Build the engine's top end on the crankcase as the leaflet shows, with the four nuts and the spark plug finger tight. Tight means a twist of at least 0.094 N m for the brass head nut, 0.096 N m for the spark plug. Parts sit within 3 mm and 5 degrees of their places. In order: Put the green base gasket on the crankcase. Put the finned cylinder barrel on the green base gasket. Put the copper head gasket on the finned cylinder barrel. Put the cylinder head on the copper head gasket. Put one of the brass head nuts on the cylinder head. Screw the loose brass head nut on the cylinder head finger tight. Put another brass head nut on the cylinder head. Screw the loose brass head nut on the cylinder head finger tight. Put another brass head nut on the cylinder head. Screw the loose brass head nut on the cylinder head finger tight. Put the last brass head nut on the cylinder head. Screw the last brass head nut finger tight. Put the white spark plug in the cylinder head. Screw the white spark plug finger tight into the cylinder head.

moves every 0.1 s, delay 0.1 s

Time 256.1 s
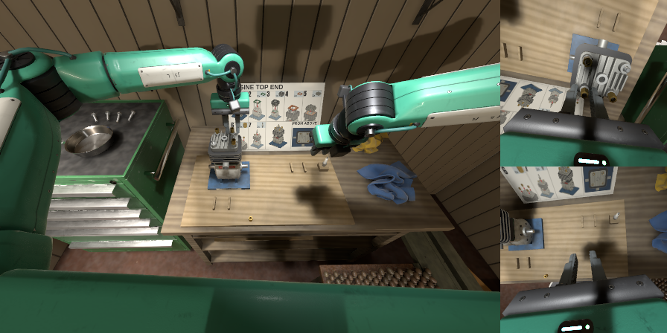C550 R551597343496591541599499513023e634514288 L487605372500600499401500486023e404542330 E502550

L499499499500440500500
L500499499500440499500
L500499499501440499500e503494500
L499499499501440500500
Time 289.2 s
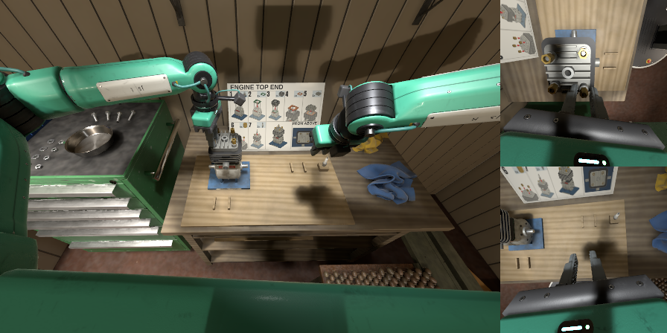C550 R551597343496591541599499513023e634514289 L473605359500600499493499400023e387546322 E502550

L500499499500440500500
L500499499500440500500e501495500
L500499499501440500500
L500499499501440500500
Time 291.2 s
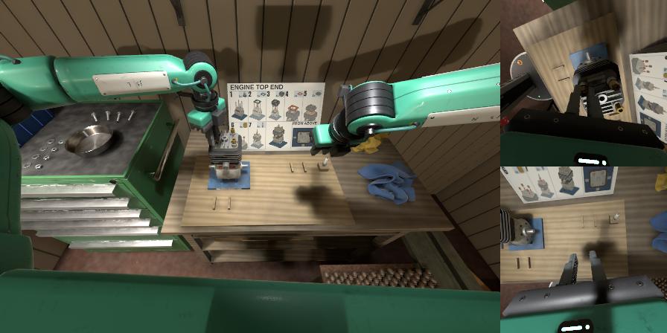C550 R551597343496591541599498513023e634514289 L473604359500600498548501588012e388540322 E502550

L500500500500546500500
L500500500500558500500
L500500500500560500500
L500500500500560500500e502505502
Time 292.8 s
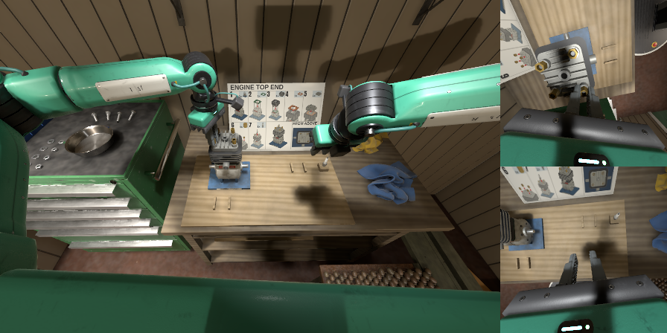C550 R551597343496591541599498513023e635514289 L473605359500600499450499414012e387546322 E502550

L502500499500560500500
L501500498500561500500e503504502
L501500498500561500500
L501500498500560501500
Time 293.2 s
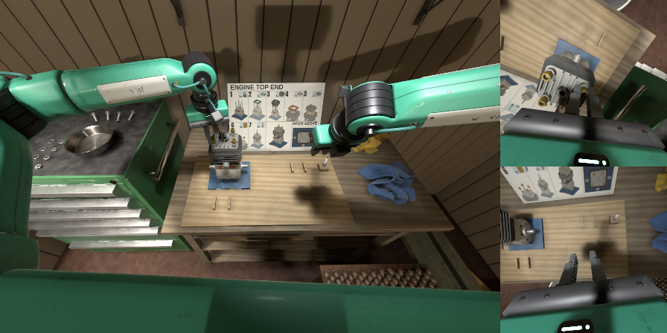C550 R551597343496591541599498513023e635514289 L473605359500600499401500483012e387548322 E502550

L501500498500560501500
L501500498500561500500e502501501
L500500498499557500500
L500500498500536501500
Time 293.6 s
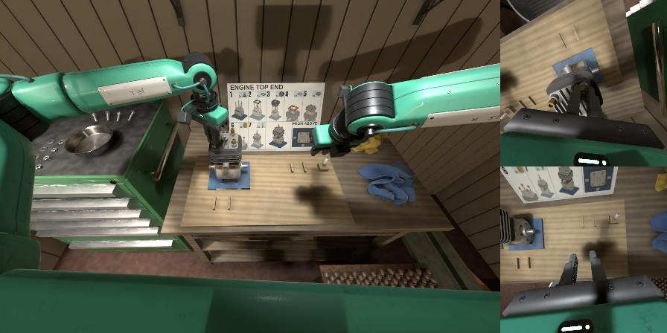C550 R551597343496591541599498513023e635514288 L473604359500600499424501565012e387549322 E502550

L500500499500513501500
L500500499500502500500
hold
L500500499500500500511
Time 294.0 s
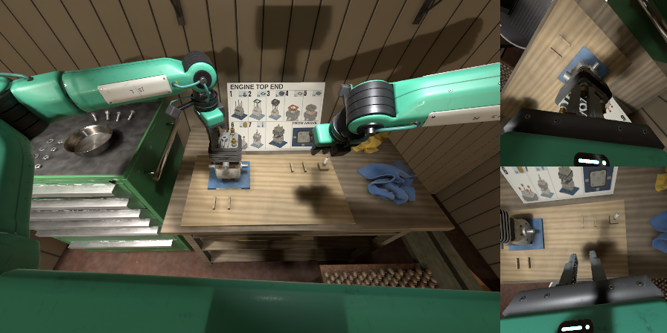C550 R551597343496591541599498513023e634514288 L473604359500600499448501585012e387549323 E502550

hold
hold
hold
L500499499500496500500
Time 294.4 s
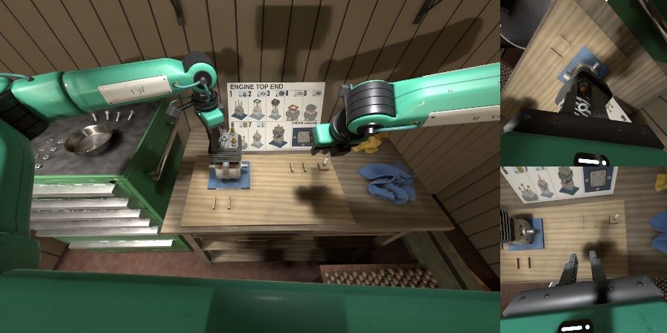C550 R551597343496591541599499513023e634514288 L473604359500600499448501586023e387549323 E502550

L500499499500476500500
L499499499500454500500
L499499499500443500500
L499498499501440500500e500497500
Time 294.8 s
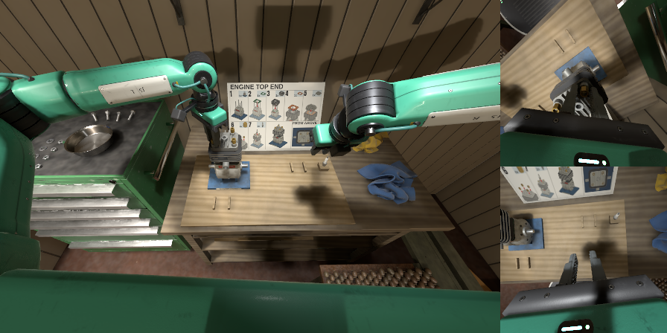C550 R551597343496591541599499513023e634514288 L473604359500600499423501563023e387549323 E502550

L500498498501440500500
L500499498500440500500e500496500
L500500499500441499500
L500499499501441500500
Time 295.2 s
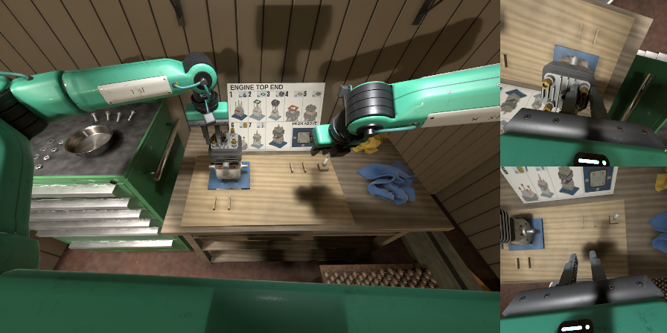C550 R551598343496591541599499513023e634514289 L473605359500600499402500481023e387548323 E502550

L499499499500440500500e501496500
L499498499500440500500
L500498499501440500500
L500499498501440500500
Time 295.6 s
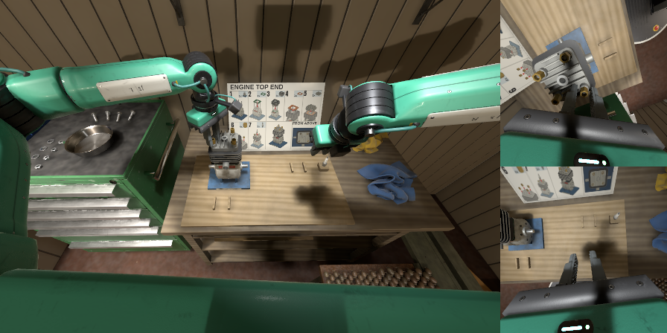C550 R551597343496591541599498513023e634514288 L473604359500600499451499413023e387546322 E502550

L500500499500441499500e501496500
L500499499500441499500
L500499499501440500500
L500499498501440500500
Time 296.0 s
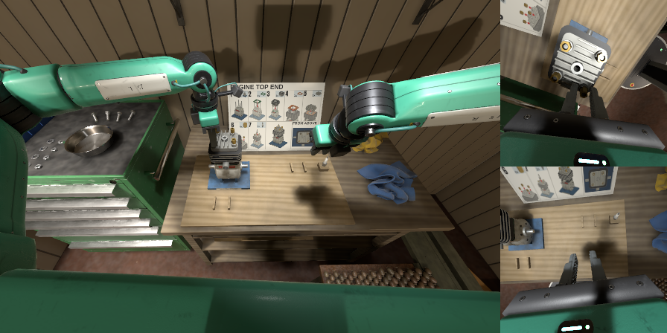C550 R551597343496591541599499513023e634514288 L473604359500600499535499406023e387544322 E502550

L500499499500440500500e501495500
L499499499500441500500
L500499499500441500500
L500499499501440500500
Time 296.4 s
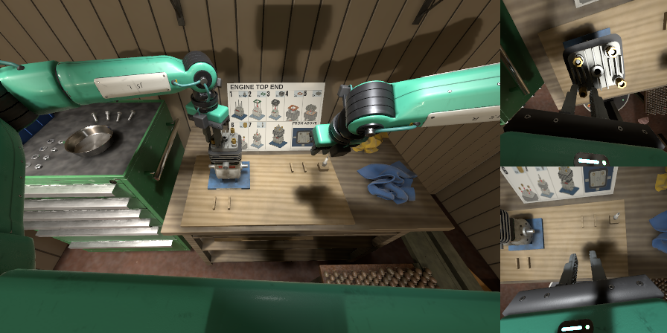C550 R551597343496591541599499513023e634514288 L473604359500600499594500467023e387542322 E502550

L500499499501440500500e501495500
L500499499500440500500
L500499499500440500500
L499500499500445500500e502494500
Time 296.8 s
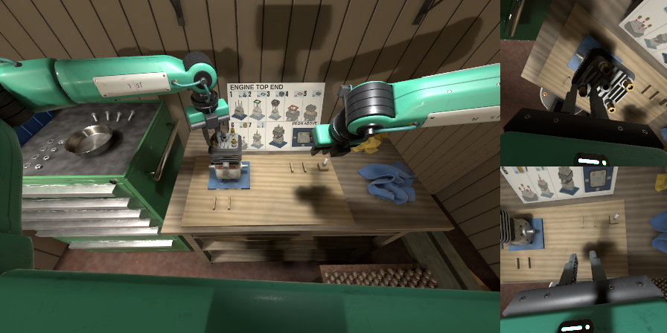C550 R551597343496591541599499513023e634514289 L473604359500600499586501551023e387541322 E502550

L499499499500465500500
L500498499500486500500
hold
hold
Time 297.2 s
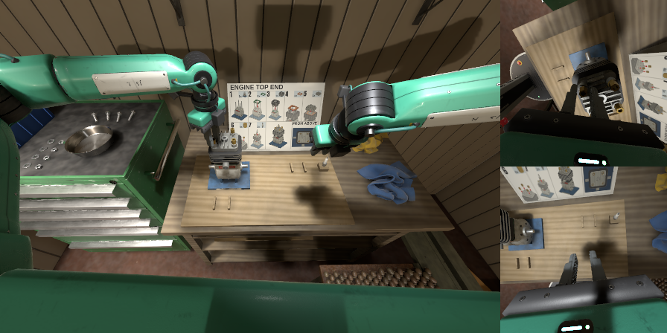C550 R551597343496591541599499513023e634514289 L473604359500600499548501588023e388539322 E502550

L499500499500501500477
hold
L500499499
hold
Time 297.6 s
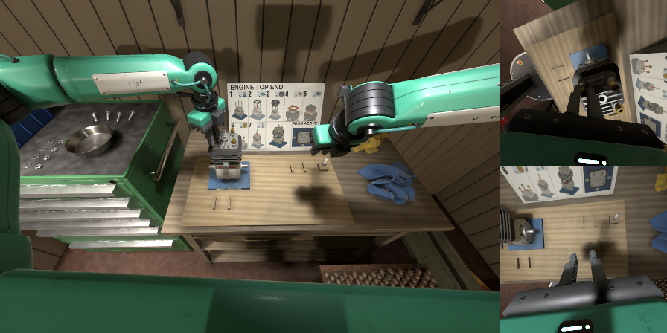C550 R551597343496591541599499513023e634514289 L473605359500600499548501588012e388539322 E502550

L500499499501504500500
L500499499500524500500
L500499500500546500500
L500500500500557500500
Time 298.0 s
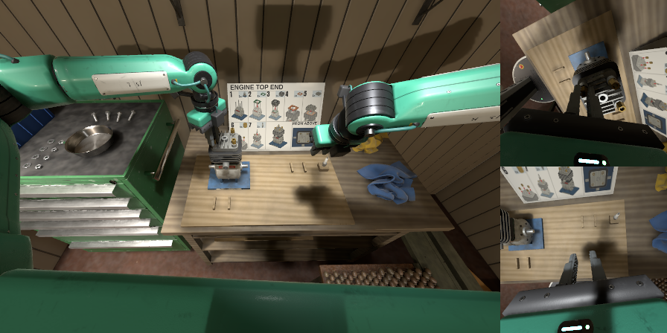C550 R551598343496591541599499513023e634514289 L473605359500600499560501580012e388539322 E502550

L500500500500559500500
L500500500500560500500e501503501
L500500500500560500500
L501500500500560500500
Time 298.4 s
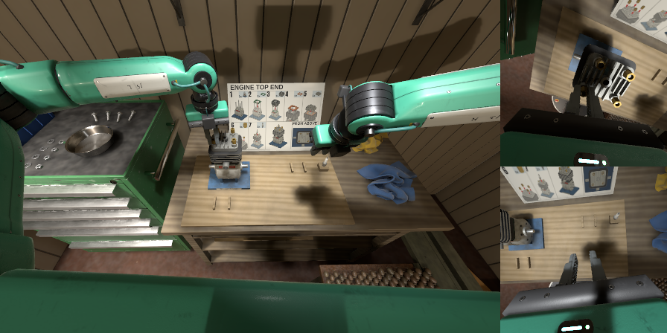C550 R551597343496591541599498513023e634514289 L473605359500600499600500508012e387542322 E502550

L501500500500560500500
L501500500500560500500
L501500500500560500500e502505502
L501500500500560500500
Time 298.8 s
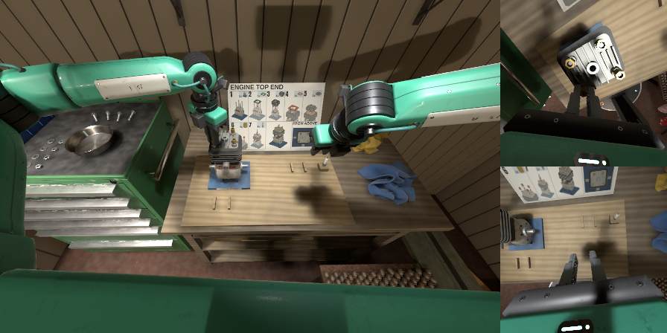C550 R551597344496591541599498513023e635514289 L473605359500600499570499429012e387544322 E502550

L501500499500559500500
L501500499500559500500
L501500499500560500500e503503502
L501500499500560500500
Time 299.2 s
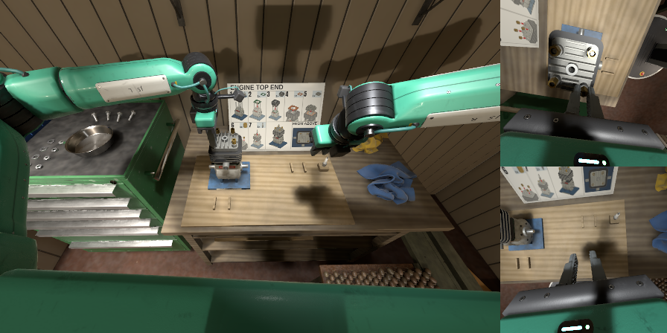C550 R551598343496591541599498513023e634514289 L473605359500600499491499400012e387546322 E502550

L501500499500560500500
L501500499500560501500
L501500499500560501500e503502502
L501500499500560500500
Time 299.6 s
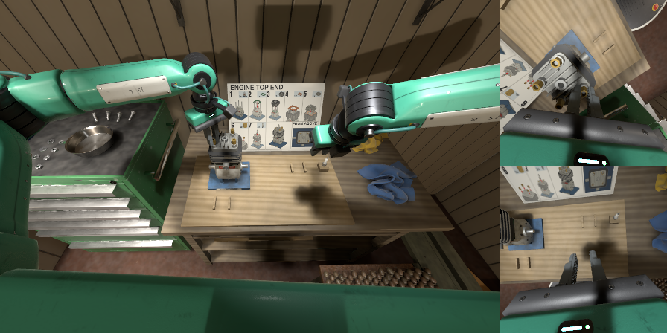C550 R551598343496591541599498513023e634514289 L473605359500600499418500443012e387548322 E502550

L501500499500560500500
L501500499500560500500
L500500499500560501500
L500500499500559501500e502500501
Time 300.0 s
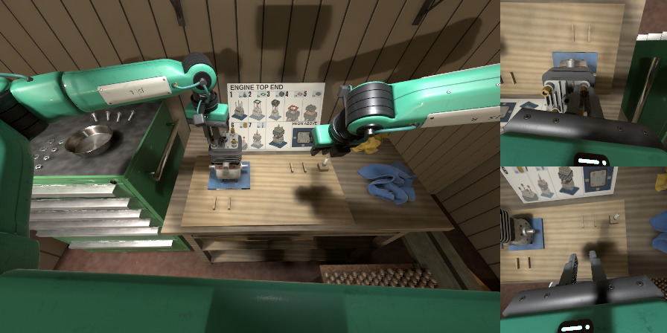C550 R551598343496591541599498513023e634514289 L473605359500600499404501527012e387549322 E502550

L500500499500555501500
L500500499500536501500
hold
L500500499500502500500
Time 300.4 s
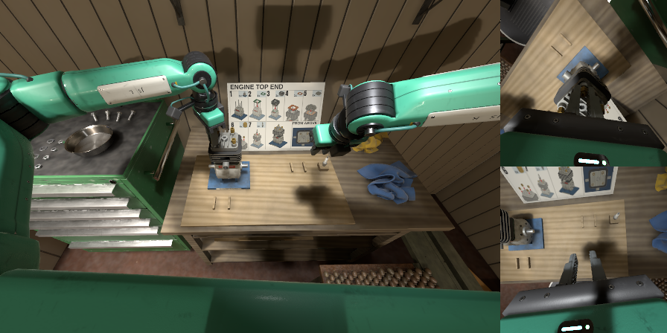C550 R551597343496591541599498513023e634514289 L473604359500600499446501584012e387549323 E502550

hold
L500500499500500500511
hold
hold
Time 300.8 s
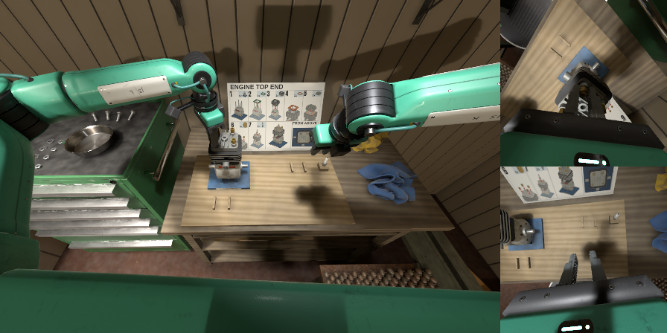C550 R551597343496591541599499513023e634514288 L473605359500600499448501586023e387549323 E502550

hold
L500498499500496500500
L500498499500477500500
L500499499500456500500
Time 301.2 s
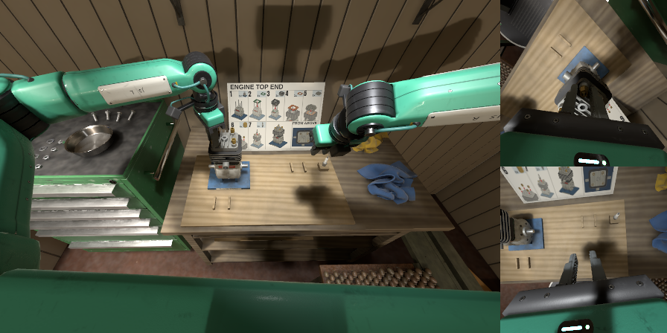C550 R551597343496591541599498513023e634514288 L473604359500600499443501582023e387549323 E502550

L499499499500445500500
L499499499500443500500e500497500
L500499499501442500500
L500499499501442500500
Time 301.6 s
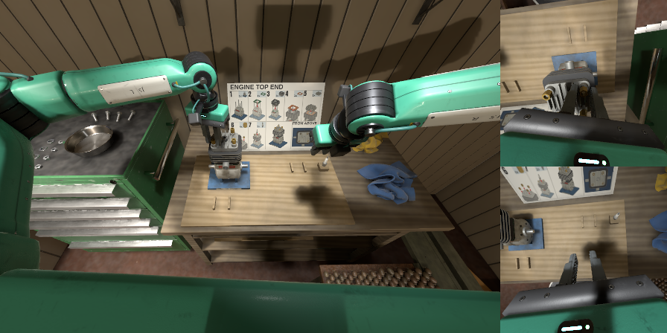C550 R551597343496591541599499513023e634514288 L473605359500600499402500518023e387549322 E502550

L500499498500443500500e500498500
L499499498500443499500
L500499499500443500500
L500499499500443500500e501494500
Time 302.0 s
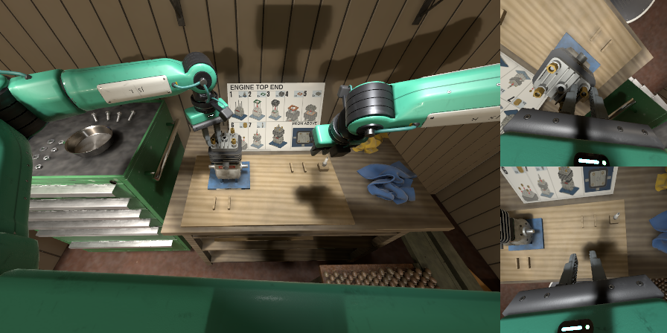C550 R551598343496591541599499513023e634514289 L473605359500600499421499439023e387548322 E502550

L500498499501443500500
L499498499501443500500
L500499499500443500500
L500500499500442499500
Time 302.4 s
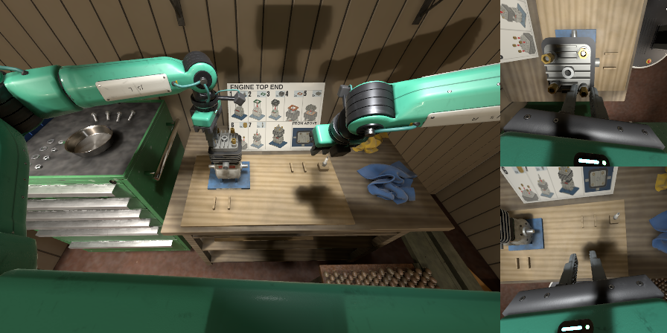C550 R551597343496591541599499513023e634514289 L473604359500600499492499400023e387545322 E502550

L500499499501442500500e501495500
L499499499501443500500
L500499498501443500500
L500500498500443500500
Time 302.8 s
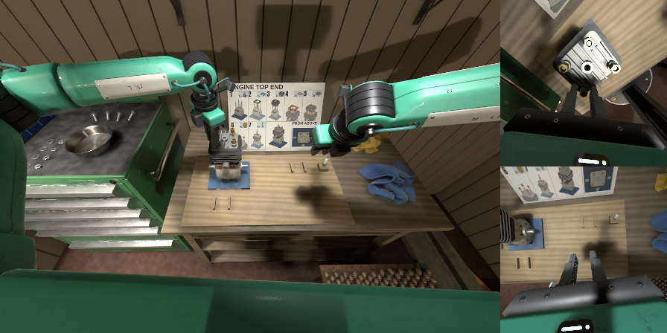C550 R551597343496591541599499513023e634514289 L473604359500600499569499428023e387544322 E502550

L500499499500443500500e503495501
L500499499500447500500
L500499499501466500500
L500499499500487500500
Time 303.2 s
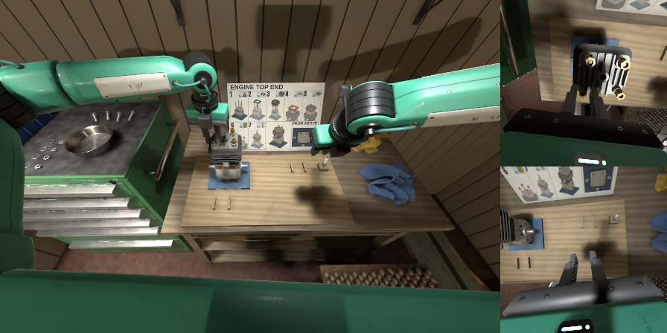C550 R551597343496591541599499513023e634514288 L473605359500600499600500497023e387542322 E502550

hold
L499499499500500500500
L499499499501500500477
hold
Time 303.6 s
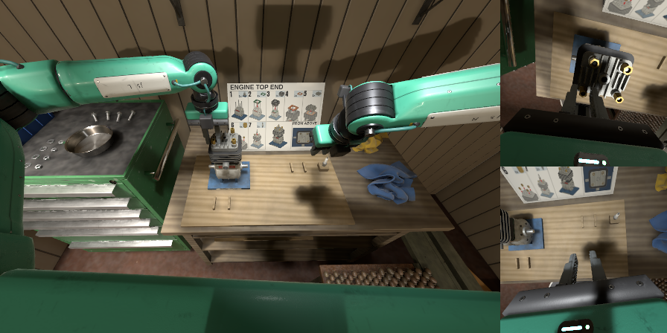C550 R551597343496591541599499513023e634514288 L473605359500600499600500502021e387542322 E502550

hold
hold
L500499499500504500500
L500499499500524500500
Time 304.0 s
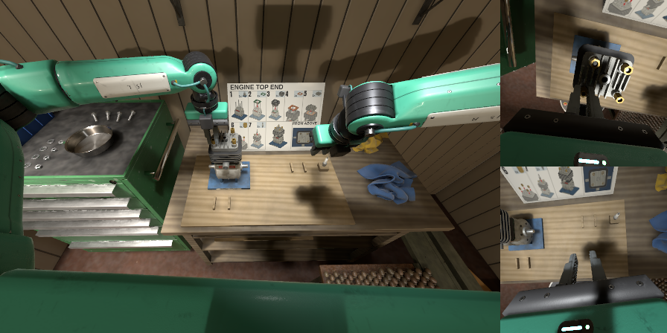C550 R551597343496591541599498513023e634514288 L473605359500600499600500502012e387542322 E502550

L500499499500545500500
L500499499499556500500e500505501
L500499499499558500500
L500499499500558500500
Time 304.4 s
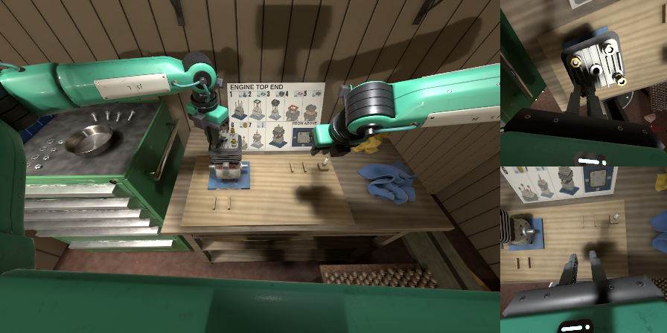C550 R551597343496591541599499513023e634514288 L473605359500600499581499441012e387544322 E502550

L500499499500558500500e501502501
L500499499500558500500
L500499499500558500500
L500499499500558500500
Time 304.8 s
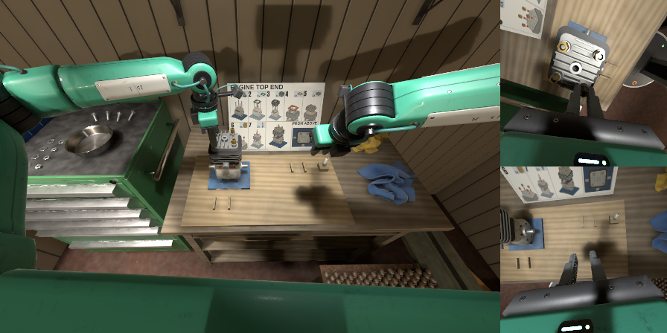C550 R551597343496591541599499513023e634514289 L473605359500600499509499400012e387545322 E502550

L500499499500558500500
L500499499500558500500e501503501
L500499499500558500500
L500500499500558500500
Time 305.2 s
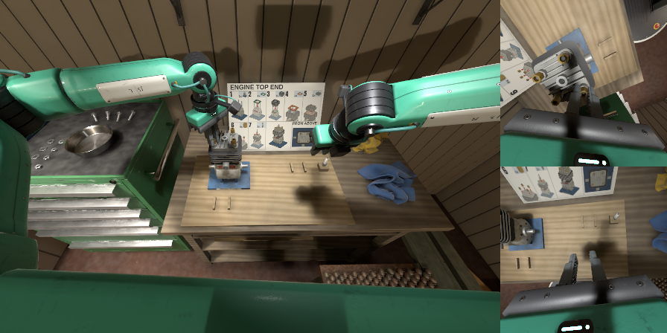C550 R551597343496591541599499513023e634514289 L473605359500600499431500427012e387547322 E502550

L500500500500556501500
L500500500500548501500e503502502
L500499500500538500500
L500499500500522500500
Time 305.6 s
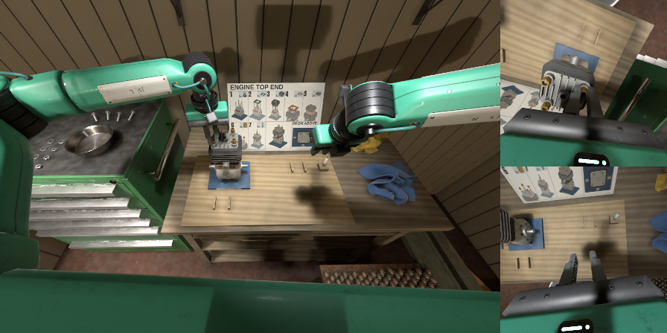C550 R551597343496591541599498513023e634514289 L473605359500600499400500492012e387548323 E502550

L500499499500509500500
hold
hold
L500499499500501500511
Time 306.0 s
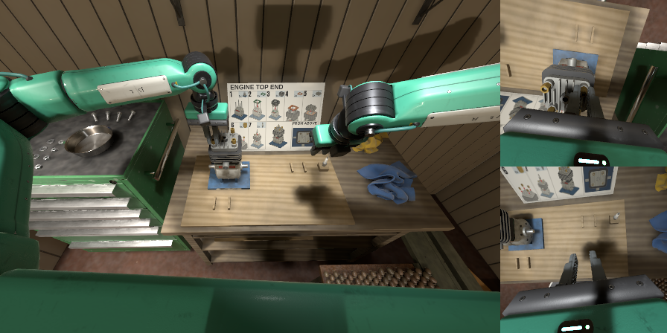C550 R551597343496591541599499513023e634514289 L473605359500600499400500505012e387549322 E502550

hold
hold
L500500499
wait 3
R503503502499500500511 L500495499
